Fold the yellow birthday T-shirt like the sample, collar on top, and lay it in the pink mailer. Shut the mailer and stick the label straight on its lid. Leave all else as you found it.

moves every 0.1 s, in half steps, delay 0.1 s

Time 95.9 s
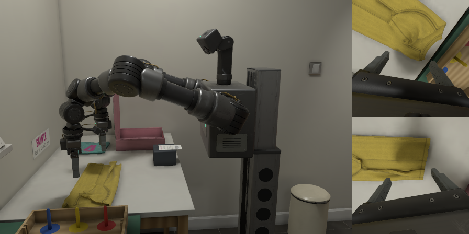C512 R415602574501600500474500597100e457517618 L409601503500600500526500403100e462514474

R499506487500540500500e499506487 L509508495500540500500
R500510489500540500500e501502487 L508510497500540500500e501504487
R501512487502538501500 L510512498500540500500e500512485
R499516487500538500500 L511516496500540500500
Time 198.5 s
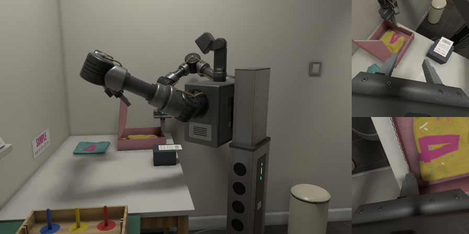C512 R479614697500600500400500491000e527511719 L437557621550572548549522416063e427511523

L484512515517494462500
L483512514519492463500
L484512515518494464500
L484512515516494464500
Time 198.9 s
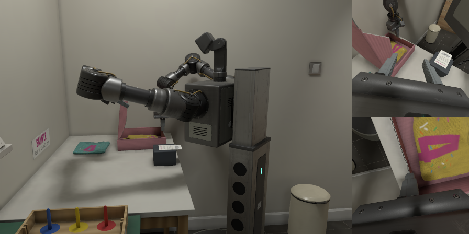C512 R479614697500600500400500491000e527511719 L434560624565548559559518421063e422529520

L483512514516494464500
L482512511517494462500
L481512513517494462500
L482510516516494465500
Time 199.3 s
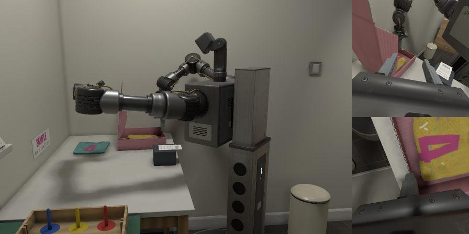C512 R479614697500600500400500491000e527511719 L431562626572523565565511425063e420544520

L486508527511494476500
L492502536
L495500544
L495498546
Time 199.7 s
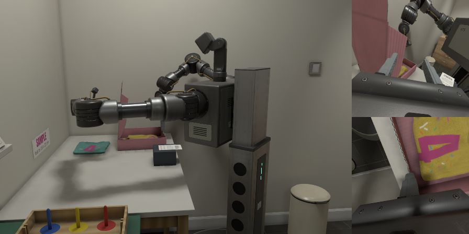C512 R479614697500600500400500491000e527511719 L428564631572509569568506427063e419551522

L493500545
L493500545
L495500544
L496500542
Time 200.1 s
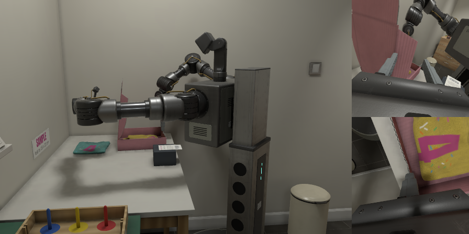C512 R479614697500600500400500491000e527511719 L427563641572509568568506427063e416551533

L497502527e496494524
L499502513
hold
hold
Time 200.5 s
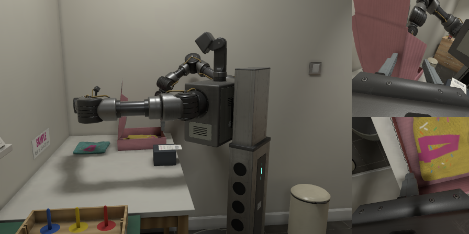C512 R479614697500600500400500491000e527511719 L426564645572509569568506427063e415550536

hold
L509502504499500506500
L519504506500500511500
L525504507498500514500
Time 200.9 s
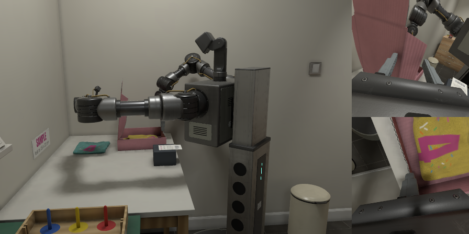C512 R479614697500600500400500491000e527511719 L428564646572512569568509427063e415549536

L525506507498500514500
L525506507498500514500
L525508507498500514500
L525508507498500514500
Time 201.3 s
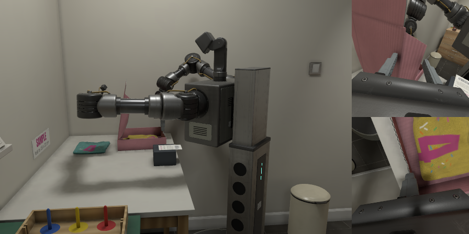C512 R479614697500600500400500491000e527511719 L432565647570519569567514427063e415546536

L525508507498502514500
L525508507498502514500
L525510507496500514500
L525512507497500512500
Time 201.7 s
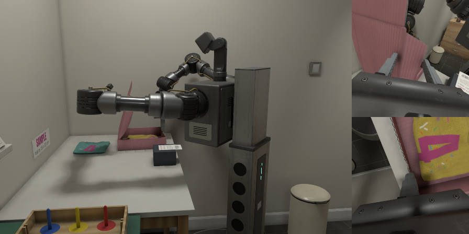C512 R479614697500600500400500491000e527511719 L438567648568528568565520427063e415541536

L524512506499500513500
L523512508498500514500
L521512507498500514500
L515508505
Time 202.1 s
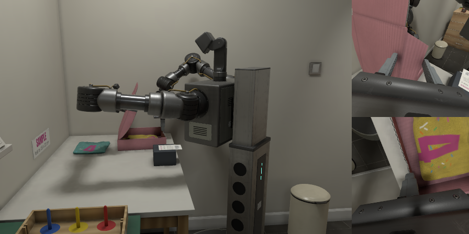C512 R479614697500600500400500491000e527511719 L442569650565534568564524427063e416539537

hold
hold
hold
R501486503500500500530
R503468503
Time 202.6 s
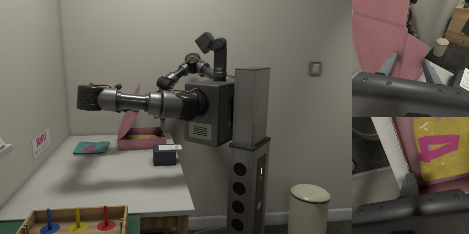C512 R479614697500600500400500491000e527511719 L443570650564536568563525427063e416538537

R503452503
R504446506
R503434512
R502418521
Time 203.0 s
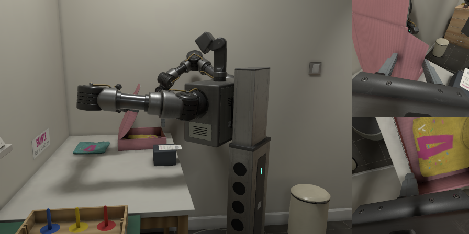C512 R480606698500600500400500491002e530506719 L443570650565536568563525427063e416538537

R501408527
R501406527
R501406527
R501406527
